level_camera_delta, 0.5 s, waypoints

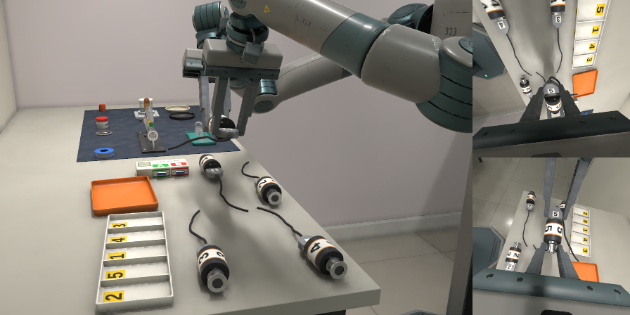R -40 242 977, 6 80 -60, -96 -11 -25, 29. L -14 222 884, -17 93 34, -96 -8 -25, 39. Camera 421, 0 30 95, 100 -1 0

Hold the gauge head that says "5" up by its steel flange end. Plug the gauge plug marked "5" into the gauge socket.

R501500497498500500471 L499501504501501500490
